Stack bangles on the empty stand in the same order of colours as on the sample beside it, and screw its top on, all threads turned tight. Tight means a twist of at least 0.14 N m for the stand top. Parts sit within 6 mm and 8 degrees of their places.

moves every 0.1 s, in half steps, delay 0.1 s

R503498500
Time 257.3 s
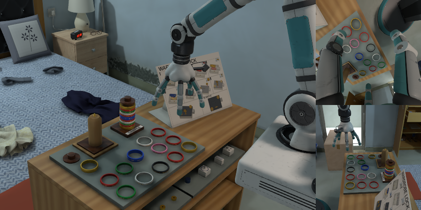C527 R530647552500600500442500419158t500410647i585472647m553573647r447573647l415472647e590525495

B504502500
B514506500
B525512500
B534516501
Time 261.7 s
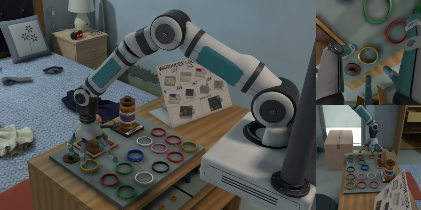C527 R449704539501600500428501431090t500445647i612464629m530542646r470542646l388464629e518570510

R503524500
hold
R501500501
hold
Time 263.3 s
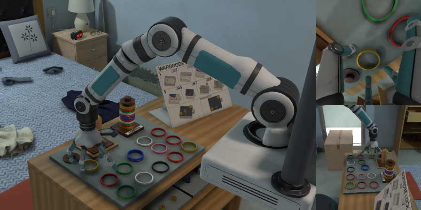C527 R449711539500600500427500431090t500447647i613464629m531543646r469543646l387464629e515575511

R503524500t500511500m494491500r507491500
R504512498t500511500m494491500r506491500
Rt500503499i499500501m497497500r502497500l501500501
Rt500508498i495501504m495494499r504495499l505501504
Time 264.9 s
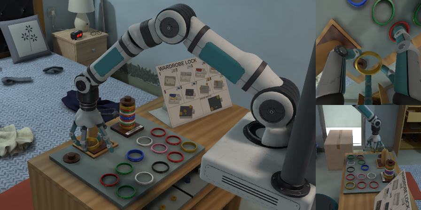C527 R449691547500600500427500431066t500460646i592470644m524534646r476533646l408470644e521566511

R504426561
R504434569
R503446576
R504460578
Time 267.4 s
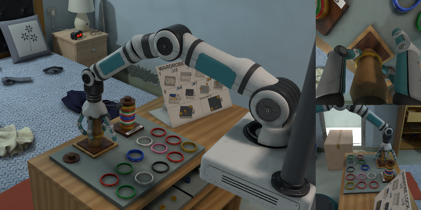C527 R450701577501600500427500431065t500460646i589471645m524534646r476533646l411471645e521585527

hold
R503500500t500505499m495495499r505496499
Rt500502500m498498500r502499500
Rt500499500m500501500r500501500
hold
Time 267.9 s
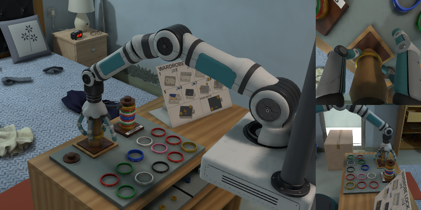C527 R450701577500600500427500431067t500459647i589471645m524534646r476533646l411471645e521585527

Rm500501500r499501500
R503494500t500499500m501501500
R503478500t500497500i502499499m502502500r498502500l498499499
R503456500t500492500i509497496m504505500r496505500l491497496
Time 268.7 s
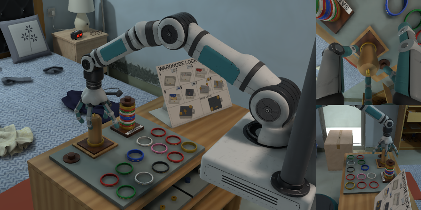C527 R450684576500600500427500432089t500447646i602467638m531543646r469542646l398467638e524575525

R531448422500518500500
R536474405500518500500t500499500i505498496l495498496
R539496400499518499500i503499498l497499498
R537512401499518499500
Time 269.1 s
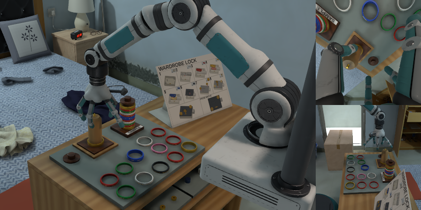C527 R456675558500600501419500442092t500446646i612463630m532544646r468544646l388463630e529557515

R537528404499520499500
R536540408499520501500
R534554417499518501500
R533566424499518499500
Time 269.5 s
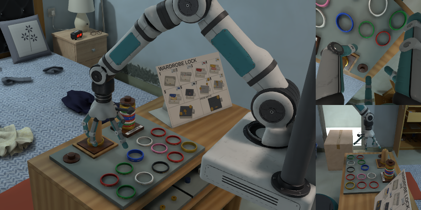C527 R464682537499600501411500455092t500445646i613463629m532544646r468544646l387463629e531549506

R527576432499518499500
R523582445500518500500
R517576464500516500500
R510564477499510501500
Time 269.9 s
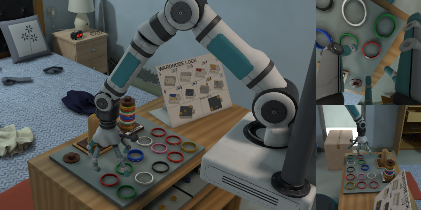C527 R470700523501600501405501468093t500445646i613463629m532544646r468544646l387463629e526553502

R507546487499506501500
R504528496
R503510500
hold
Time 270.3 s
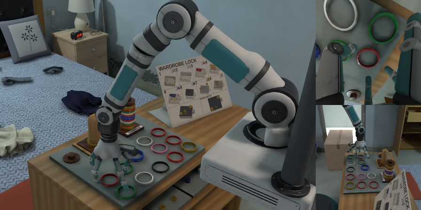C527 R470709520500600500404500472093t500445646i613463629m532544646r468544646l387463629e521559502

R503498500
hold
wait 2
R504514501t500503500m498497500r502497500
R506530503t500507500m496494500r504494500
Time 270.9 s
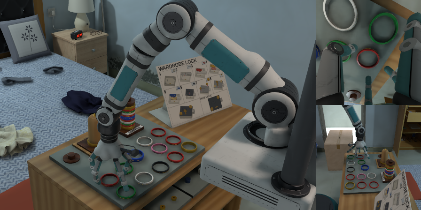C527 R470709520500600500404500472093t500445646i613463629m532544646r468544646l387463629e521559503

R506528503t500510500m494492500r506492500
R504516501t500511500m493491500r506491500
Rt500511500m494491500r506491500
Rt500503499m498497499r502497499
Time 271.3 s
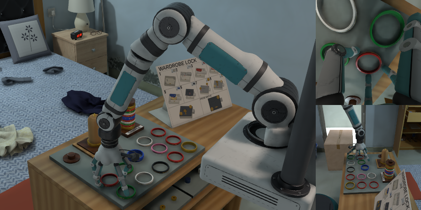C527 R471715521500600500404500472075t500455647i613463629m527537646r473537646l387463629e519563504

Rt500506498i497501503m496495498r504495498l503501503
R504496501t500508497i493502506m495493498r505493498l507502506
R502482504i493503506m495494499l507503506
R498464511i493502505l507502505
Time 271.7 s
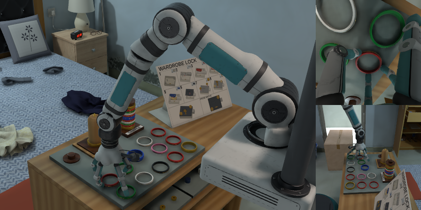C527 R471715521500600500404500472066t500460646i610464632m525534646r476533646l390464632e519563504

R493444529i494502505l506502505
R486430547i494502504l506502504
R481426559i494502504l506502504
R477426566
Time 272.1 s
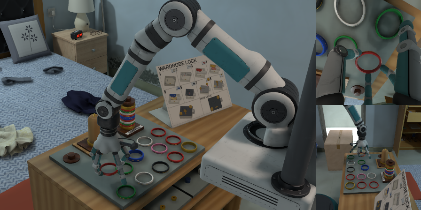C527 R469704527500600500404500472066t500460646i602467638m524533646r476533646l398467638e523557505

R476430570i494502503l506502503
R474434575i494502503l506502503
R473436576i494502503l506502503
R473440576i494502503l506502503
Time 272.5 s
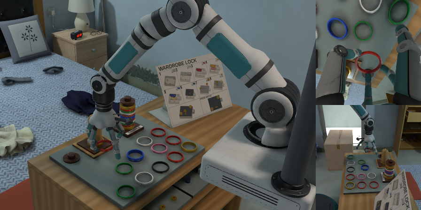C527 R463688542500600500404500472066t500460646i595469642m524533646r476533646l405469642e528554510

R473444579
R473448582
R472454583
R472464580
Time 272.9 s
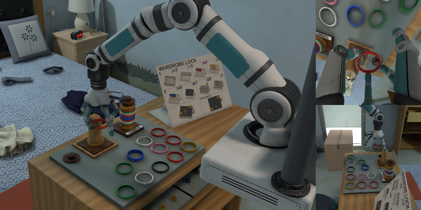C527 R456676560500600500404500472066t500460646i589471645m524533646r476533646l411471645e529557516

R477482569
R484500553
R493512531
R498516514
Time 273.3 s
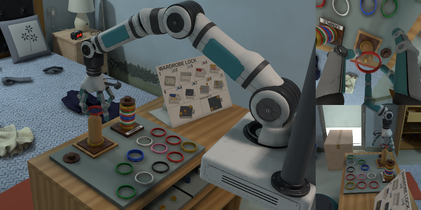C527 R450672575500600500404500472066t500460646i589471645m524533646r476533646l411471645e527566522

R500510503
hold
hold
hold
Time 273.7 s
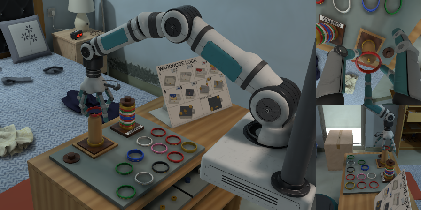C527 R450674577500600500404500472066t500460646i589471645m524533646r476533646l411471645e526569524

R500512500
R500526500
R501534499
R501538499
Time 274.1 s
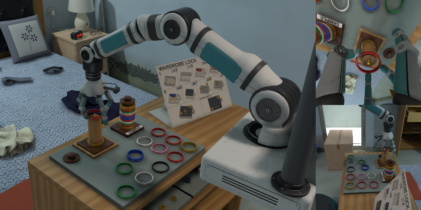C527 R449678577500600500404500472066t500460646i589471645m524533646r476533646l411471645e525571524

R503548500
R503558500
R503564500
R503564500
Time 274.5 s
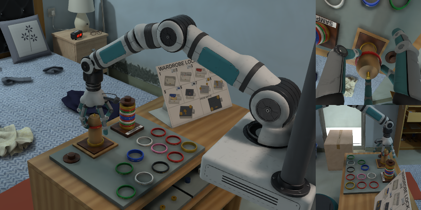C527 R449690577500600500404500472066t500460646i589471645m524533646r476533646l411471645e523577525

R503552500
R503534500
R503514500
hold
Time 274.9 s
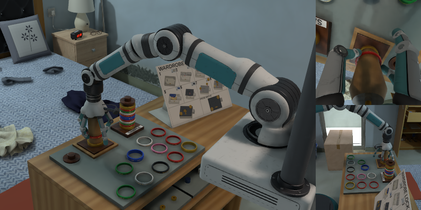C527 R449701577500600500404500472066t500460646i589471645m524533646r476533646l411471645e521584527

hold
R503498500t500505499m497495499r503496499
R503500500t500502500m499498500r501499500
Rt500499500m500501500r500501500
Rm500501500
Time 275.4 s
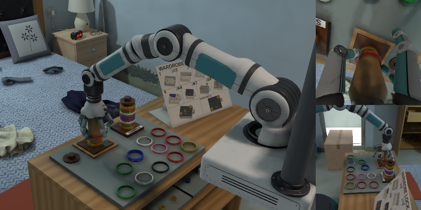C527 R449701577500600500404500472067t500459646i589471645m525533647r475533647l411471645e521585527

Rt500499500m500501500r499501500
R503494500m501501500
R503480500t500497500m502503500r498502500
R503462500t500493500i508497496m504505500r496505500l492497496
R503436500t500490500i513496492m505508500r495508500l487496492
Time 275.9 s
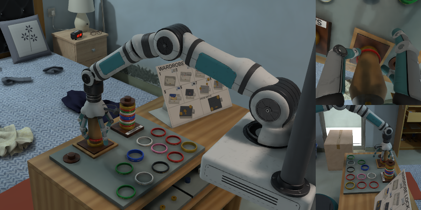C527 R449700577500600500404500472071t500457646i589471645m526535647r474535647l411471645e521583527

R504416498t500491500i513496492m505507500r495508500l487496492
R510406493i513496491l487496491
R519410482i510497493l490497493
R538440459i508497494l492497494
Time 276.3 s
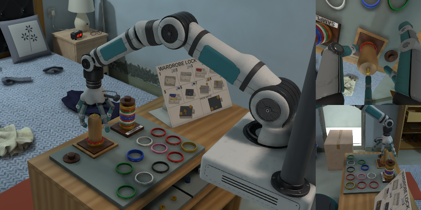C527 R450683576500600500404500472090t500447646i603467637m531543647r469543647l397467637e524572524

R556476437i506498495l494498495
R562508430
R563530433
R560546436
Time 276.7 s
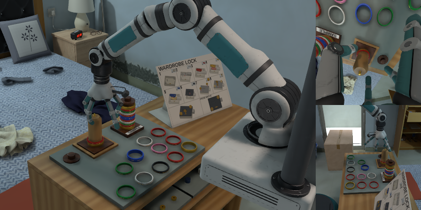C527 R460676564500600500404500472092t500446646i612464630m532544647r468544647l388464630e531556517

R557554438
R554560441
R550562443
R546566447
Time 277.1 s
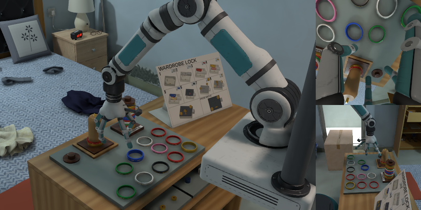C527 R473688550500600500404500472092t500446646i612463629m532544647r468544647l388463629e533551513

R542568455
R534560466
R523550478
R514536488
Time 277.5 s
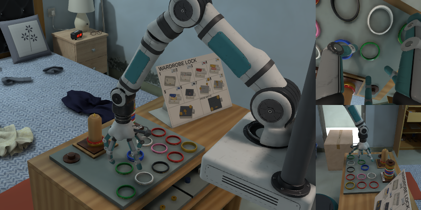C527 R481703540500600500404500472092t500446646i612463629m532544647r468544647l388463629e529555513

R508522494
R504510498
hold
hold
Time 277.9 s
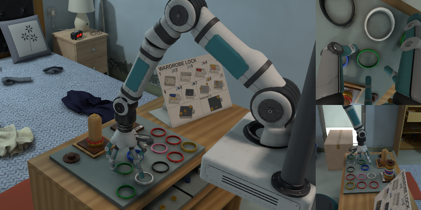C527 R483709538500600500404500472092t500446646i612463629m532544647r468544647l388463629e527558513

hold
R503514503t500503500m498497500r502497500
R503530503t500507500m496494500r504494500
R503528503t500510500m494492500r506492500
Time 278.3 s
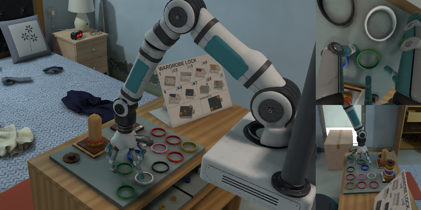C527 R483712538500600500404500472089t500447646i612463629m531543647r469543647l388463629e527559514

R501516501t500511500m493491500r507491500
Rm496494500r504494500
Rt500503499i499500501m496496499r502497499l501500501
Rt500506498i495502504m494493498r504495498l505502504
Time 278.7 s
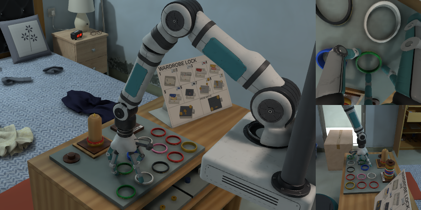C527 R483715538500600500404500472070t500459646i612463629m527536647r475534647l388463629e525562515

R503496503t500508498i494502505m493491498r505493498l506502505
R502480504i494502505m495493498l506502505
R497460509t500508498i494502505l506502505
R485436519i494502505l506502505
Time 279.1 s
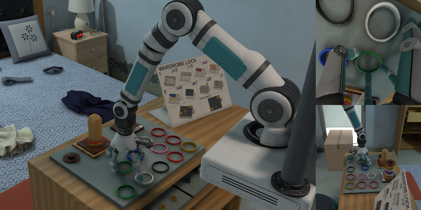C527 R483712539500600500404500472066t500460646i606465635m524533646r476533646l394465635e526561515

R474420531i494502504m496495499l506502504
R466414542i494502504l506502504
R461416548i494502504l506502504
R455420554i493502504l507502504
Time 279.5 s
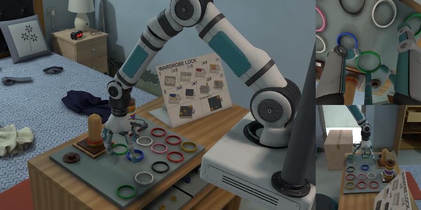C527 R476695547500600500404500472066t500460646i599468640m524533647r476533646l401468640e531554514

R453424557
R451430561
R447438566i496501502m496494498r503494498l504501502
R445448569
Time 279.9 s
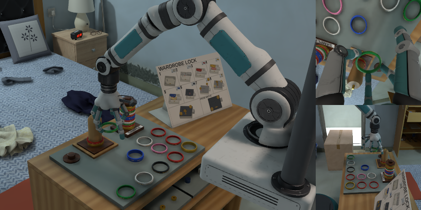C527 R465679560500600500404500472066t500460646i593470643m524534647r476533646l407470643e533553515

R443460567
R450478560
R459496550i498501501m497494499l502501501
R477508531
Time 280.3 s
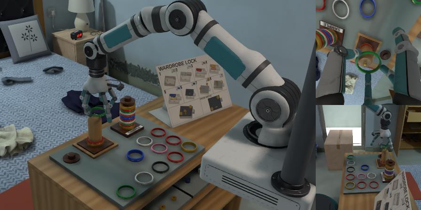C527 R452672574501600500404500472065t500460646i590470645m524533646r476532646l410470645e528563521

R492514514
R499508504
hold
hold
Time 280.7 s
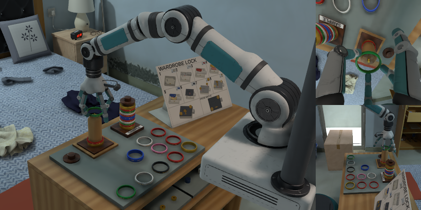C527 R450675577500600500404500472065t500460646i589471645m524533647r476532646l411471645e526569524

hold
R500510500
R499524501
R500534500
R503540500
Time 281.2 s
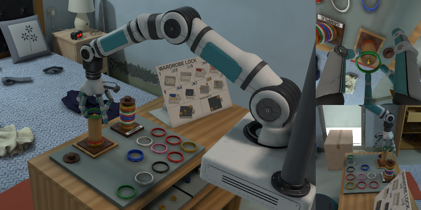C527 R449677577500600500404500472065t500460646i589471645m524533647r476532646l411471645e525571524

R503550500
R503558500
R503564500
R503564500m497494498r502494499
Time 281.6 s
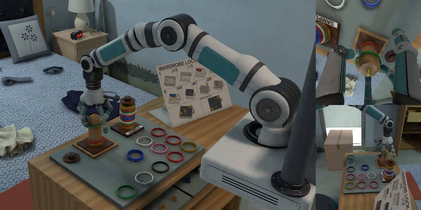C527 R449689577500600500404500472065t500460646i589471645m524533647r476532646l411471645e523577525

R503552500
R503534500
R503514500
hold
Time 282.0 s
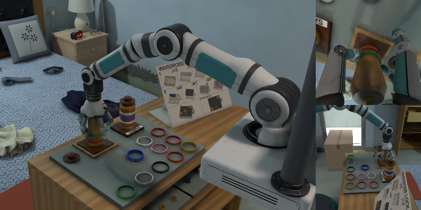C527 R449700577500600500404500472065t500460646i589471645m524533647r475532646l411471645e521584527

hold
R503498500t500506498m498496499r502495499
Rt500502500m499499500r501498500
Rt500499500m501500500r500501500
Rm501500500r500501500
Rt500499500m501501500r499501500
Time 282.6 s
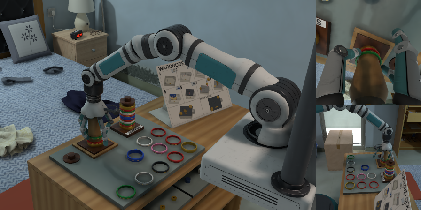C527 R449701577500600500404500472067t500458646i589471645m525534647r475533647l411471645e521585527

R503494500r499501500
R503478500t500497500m502503500r498502500
R503458500t500493500i509497495m504506500r496506500l491497495
R503430500t500490500i513496492m505508500r495508500l487496492
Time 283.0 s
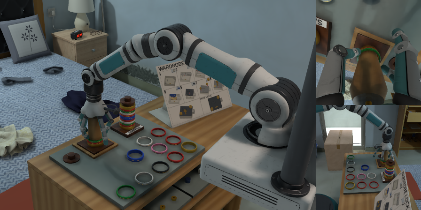C527 R449699577500600500404500472070t500457646i589471645m526535647r474534647l411471645e521583527

R506410497t500491500i515495491m505507500r495508500l485495491
R516404485i514495490l486495490
R533414470i511496491l489496491
R553444451i507498494l493498494
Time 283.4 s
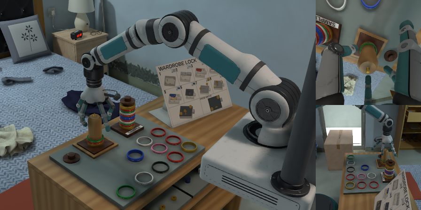C527 R451682575500600500404500472090t500446646i605466636m531543647r469542647l395466636e525571524

R570480434r500501500l495499496
R577504426i502500498
R577518426i501500499
R575530428
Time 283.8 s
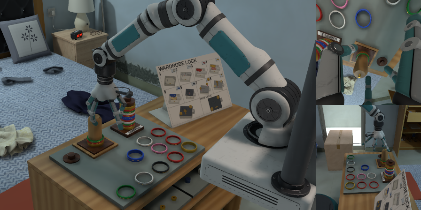C527 R464675562500600500404500472092t500446646i612464630m532543647r468544647l387463629e533553516

R572536431
R571542432
R570546434
R568550435
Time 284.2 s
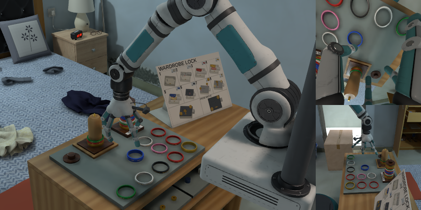C527 R480684546500600500404500472092t500446646i612464629m532543647r468544647l387463629e538545510

R566554438
R563560441
R559562445
R548556457
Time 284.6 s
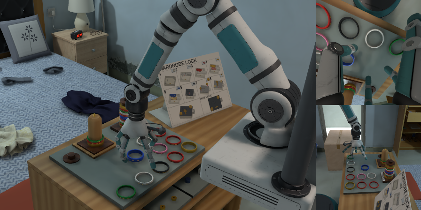C527 R494696532500600500404500472092t500446646i612464629m532543647r468544647l387464629e537544508

R536548468
R521536481
R511524491
R506512497
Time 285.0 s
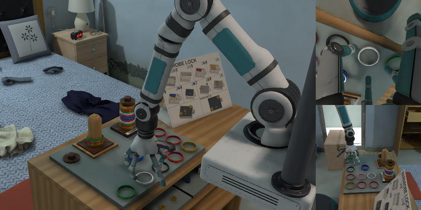C527 R502707525500600500404500472092t500446646i612464629m532543647r468544647l387464629e533549509

hold
R501498501
hold
R501500501t500502500m499499500r501499500
R503514503t500505500m497496500r503496500
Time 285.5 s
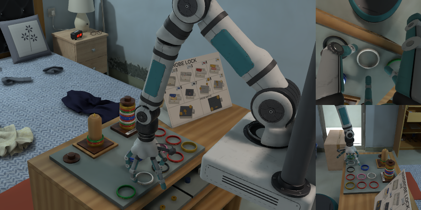C527 R502709524500600500404500472092t500446646i612464629m532543647r468544647l387464629e532550509

R503530503t500508500m495493500r505493500
R501528501t500510500m493491500r506491500
R503516500t500511500m493490500r507490500
R504506498t500502500m498498500r501498500
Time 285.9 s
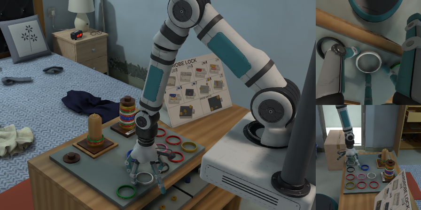C527 R502714525500600500404500472074t500455647i612464629m526536647r473536647l387464629e529554511

R506502500t500505499i497501503m496495499r503496499l502500502
Rt500508498i494502505m494492498r505494498l505502505
R503498503t500509498i494502505r505493498l507502506
R500484506t500508498i494502505m494491498r505493498l507502506
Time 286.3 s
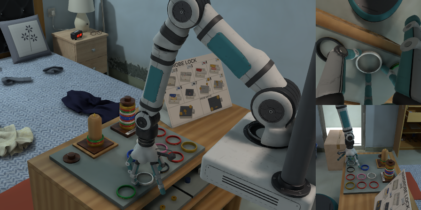C527 R502715525500600500404500472066t500460646i609465633m525535647r476533646l390464632e529554511

R492466512i494502505l506502505
R477448525i494502504l506502505
R463438540i494502504m494493498
R452436551i494502504
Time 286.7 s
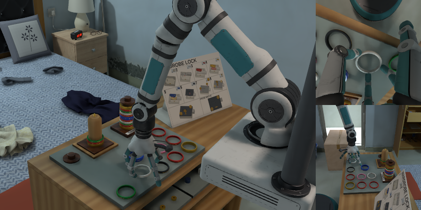C527 R498706529500600500404500471065t500460646i601467638m525533647r476532646l398467638e532550510

R447436554i493502504l502501501
R444438557i493502504
R443442559i494502503l501500501
R441444560i495502503l504501502
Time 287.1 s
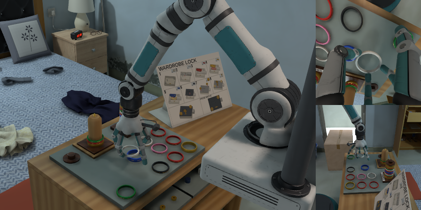C527 R486693541500600500404500472065t500460646i594470643m524534647r476532646l401468640e536547511

R441448560
R440450562
R440452562i498500500l504501502
R440454564
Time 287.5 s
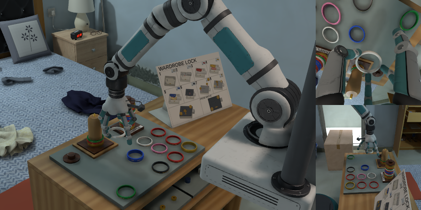C527 R472681555500600500404500472065t500460646i590471645m524534647r476532646l405469642e535549513

R440458564l504501502
R439464563
R440470562r505495498l503501501
R448484553
